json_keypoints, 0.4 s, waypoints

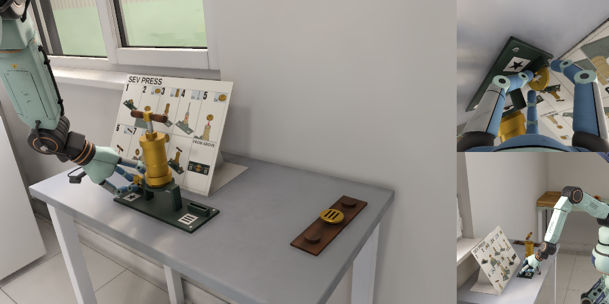R 513 259 38, 60 -26 -76, 79 6 60, 44, tips 0 -8 146, 37 20 149, -36 18 148. Base. Camera -106 -400 470, 79 47 -39, 48 -88 -8
{"arm": {"points": [441.7, 289.3, 129.0, 488.1, 256.5, 18.5, 538.9, 260.6, 57.2], "thumb": [0.0, -7.8, 146.5], "index": [36.6, 19.8, 148.9], "middle": [-36.1, 18.4, 148.4]}, "base": [0.0, 0.0, 0.000]}

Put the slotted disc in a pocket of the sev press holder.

{"arm": {"points": [440.4, 289.9, 133.0, 486.6, 257.0, 22.4, 537.8, 261.2, 61.3], "index": [35.3, 20.5, 146.8], "middle": [-36.0, 20.4, 147.0]}, "base": [0.2, 0.1, 0.000]}
